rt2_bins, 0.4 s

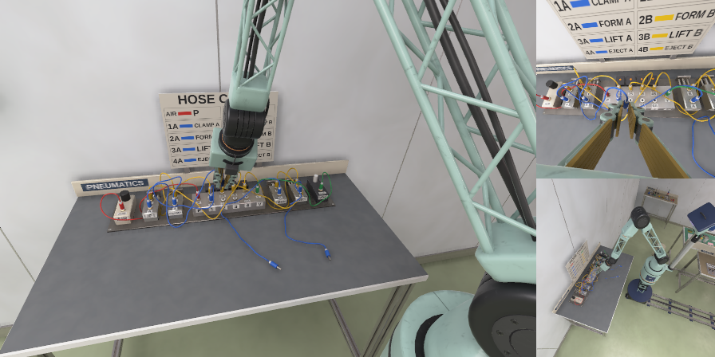R 360 -675 179, 10 -52 -85, -98 10 -18, 12. Base. Camera 434 107 721, -23 -80 -56, -97 25 5

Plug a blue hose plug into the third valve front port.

0 96 99 86 103 158 138 255 128 128 128
